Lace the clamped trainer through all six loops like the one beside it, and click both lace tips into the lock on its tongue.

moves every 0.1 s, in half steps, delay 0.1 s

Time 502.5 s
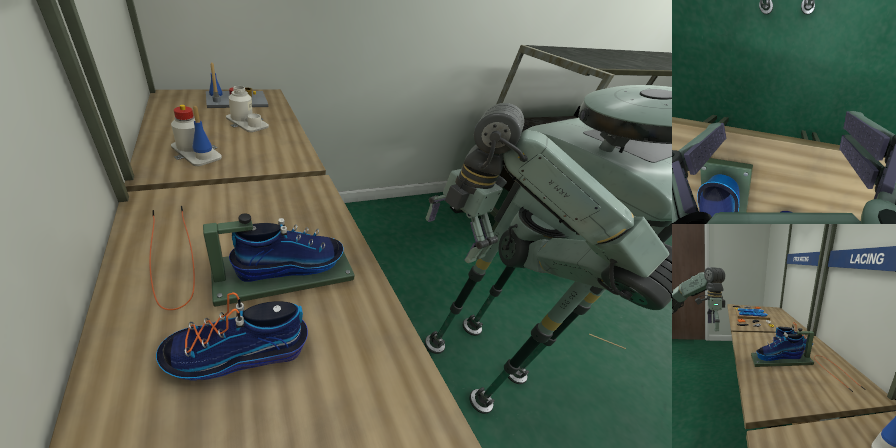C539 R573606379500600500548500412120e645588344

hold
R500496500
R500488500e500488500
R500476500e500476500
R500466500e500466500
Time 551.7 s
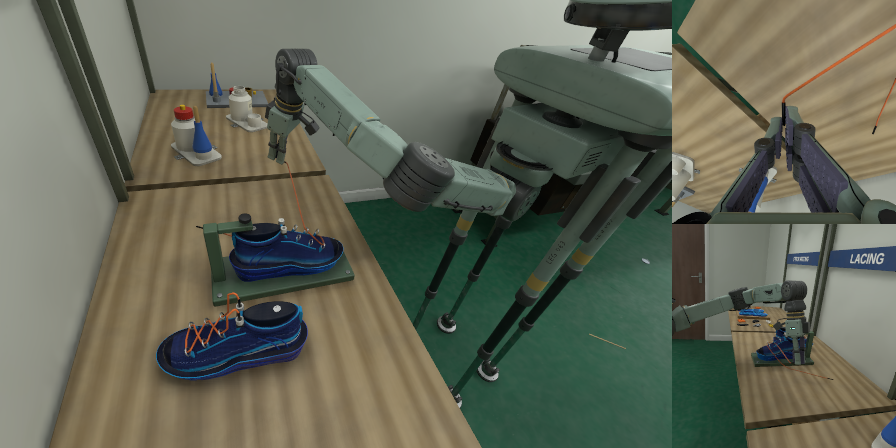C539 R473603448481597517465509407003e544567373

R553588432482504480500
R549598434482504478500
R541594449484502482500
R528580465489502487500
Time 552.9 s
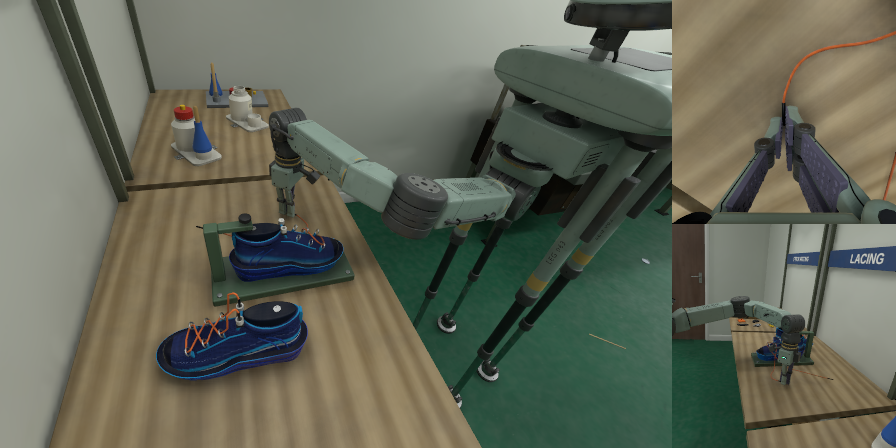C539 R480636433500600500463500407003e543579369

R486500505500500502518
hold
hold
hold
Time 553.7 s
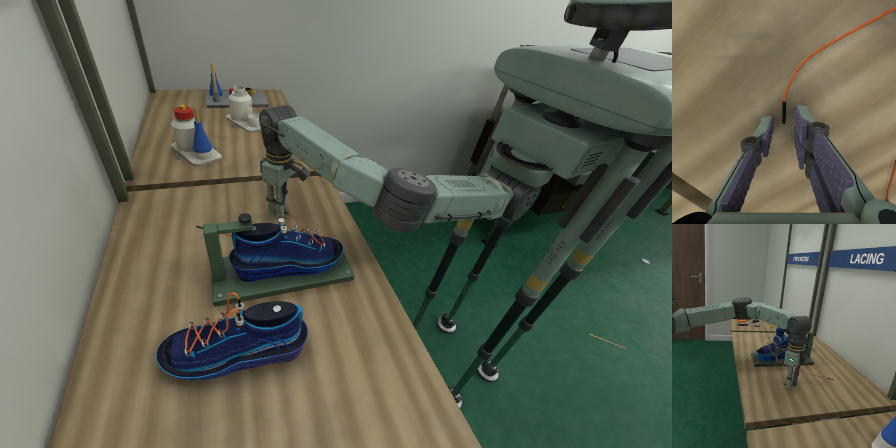C539 R475636435500600500463500407024e541579373

R515472494
R535474486
R548486481
R535494484
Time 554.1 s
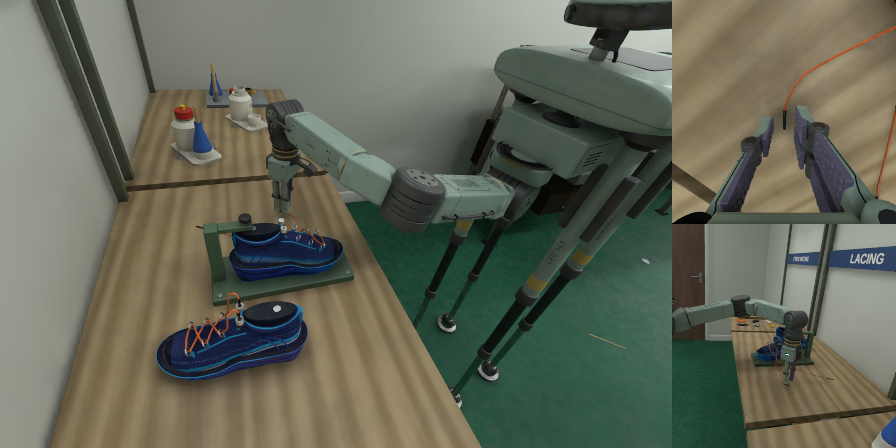C539 R481631433500600500463500407024e543577370

R514498495
hold
R500502500
R500504498500500498510
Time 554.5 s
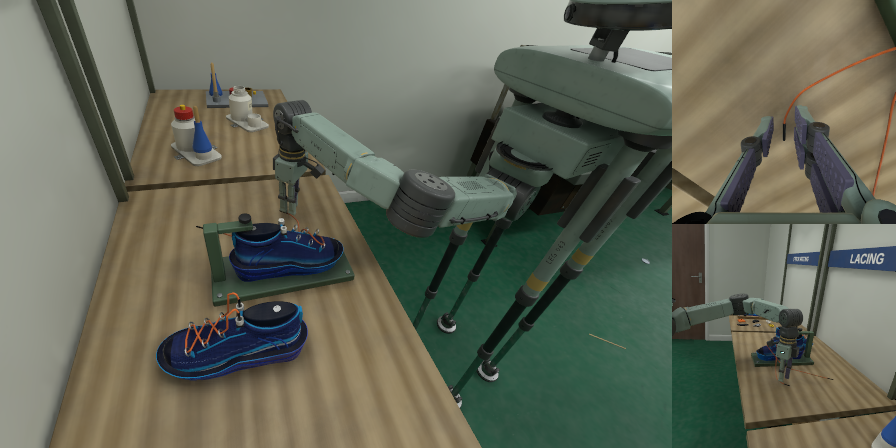C539 R484631432500600500463500407024e546576366

R500514498500502500500
R502526500
R502528500
R500522500
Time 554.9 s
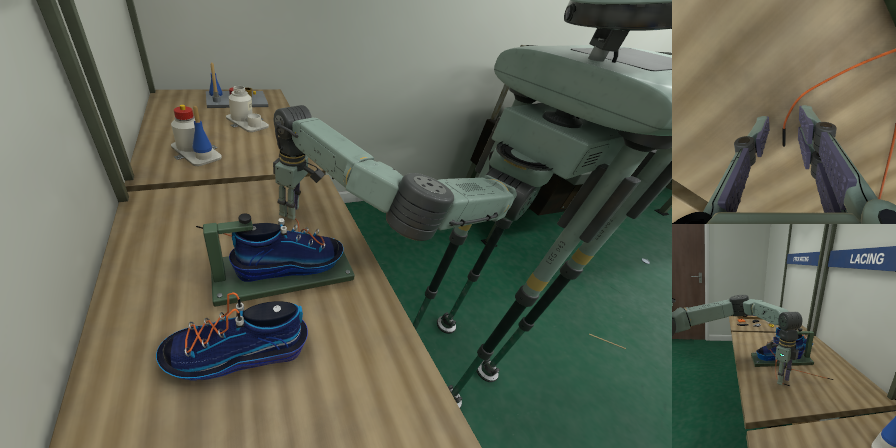C539 R484634432500600500462500407034e546577366

R500514500
R500512500500500500476
R500514500
R500516500500500498490
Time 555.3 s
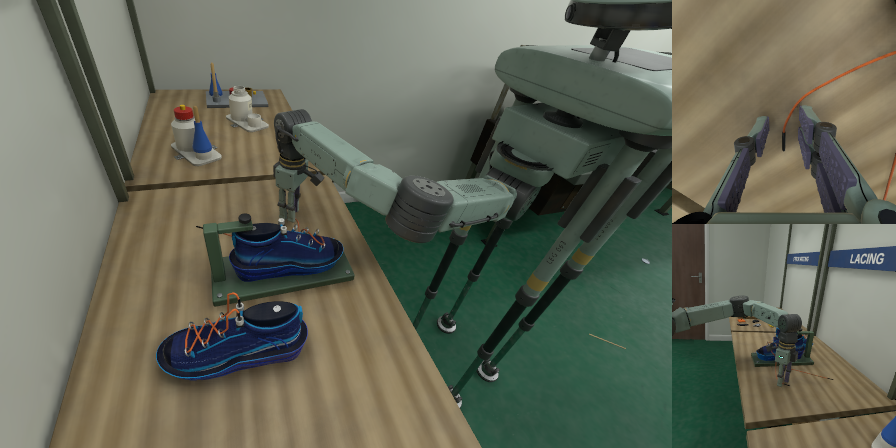C539 R484636431500600500462500407034e546579365

R500518500500500498490
R500518498500500500490
R500518498500500500490
R500516498500500500490
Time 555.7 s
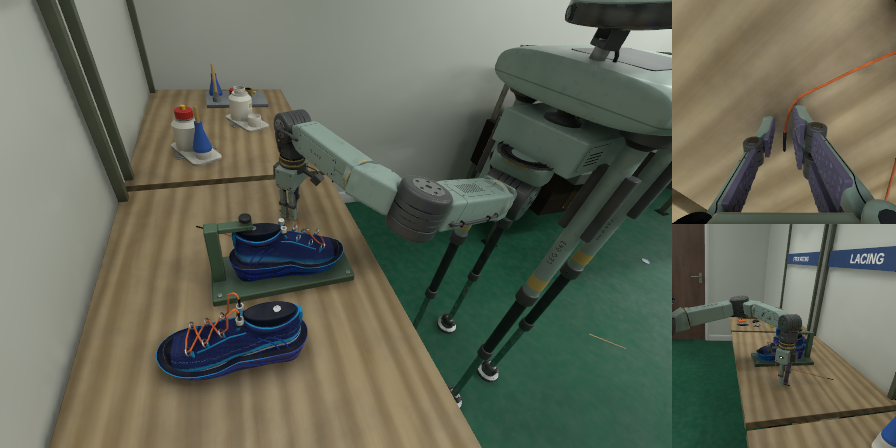C539 R484636432500600500462500408017e545579366

R500516498500500500492
R500516500500500500488
hold
hold
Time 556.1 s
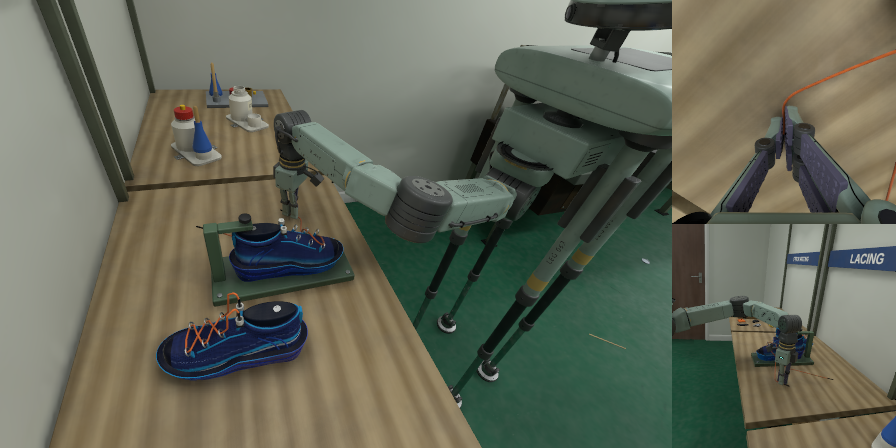C539 R484636432500600500462500408002e545579366

hold
R498502500
hold
hold
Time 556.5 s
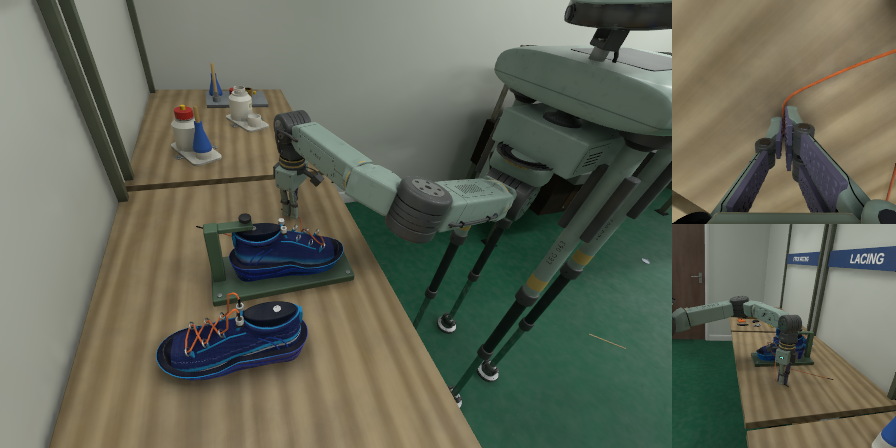C539 R484636432500600500462500408002e546579365

hold
hold
R500484500
R500464498500496500500
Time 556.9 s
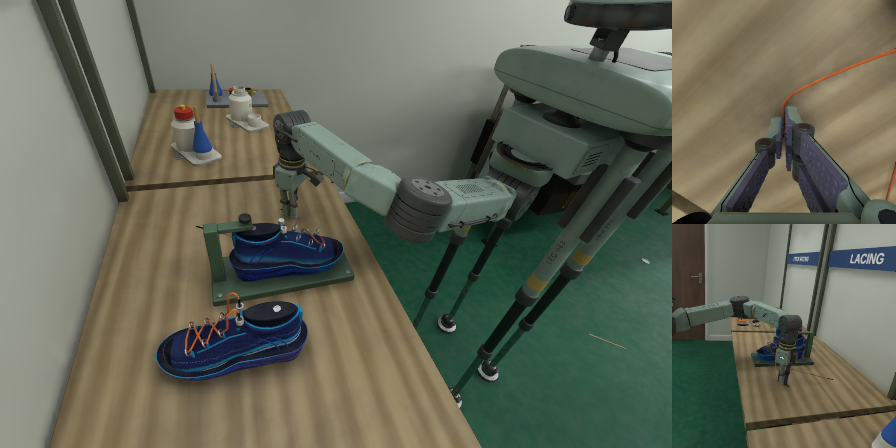C539 R484636432500600500462500408002e546579366

R493454487500474500500
R485456473500450500500
R480458460500424500500
R478458448500402500500
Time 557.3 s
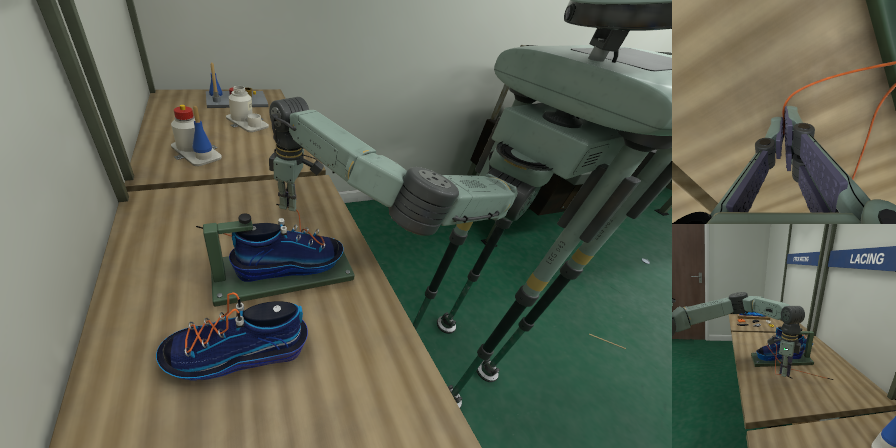C539 R482627428500600500486500401002e547574366

R482458444500390500500
R488458445500390500500
R501458452500396500500
R513454452500398500500
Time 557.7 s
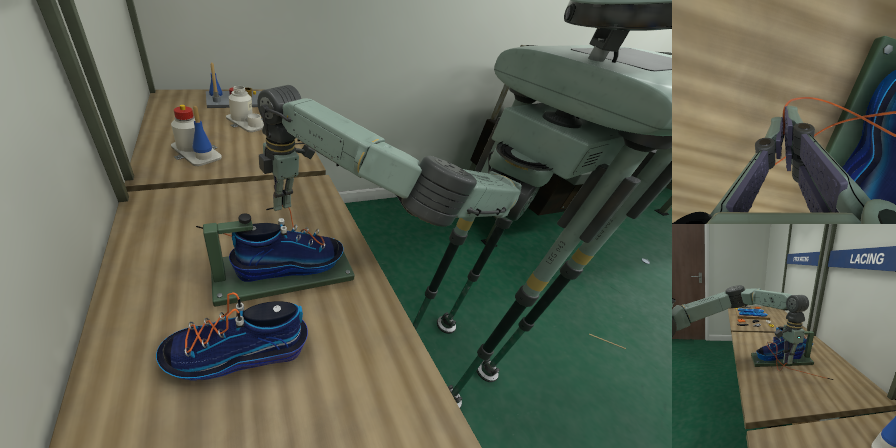C539 R479618416500600500562500421002e551567364

R521452452500400500500e534476476
R525450447500398500500e534478476
R526454445500402500500e535488472
R528460445500412500500e535490472
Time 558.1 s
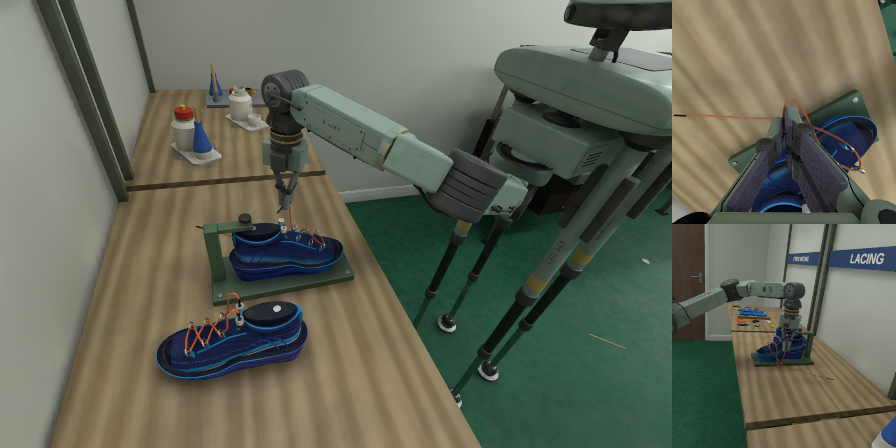C539 R483607405499600500599501485001e559561359

R528472441500426498500e539488472
R526484441500444498500
R524498443500460498500
R524504441500468500500
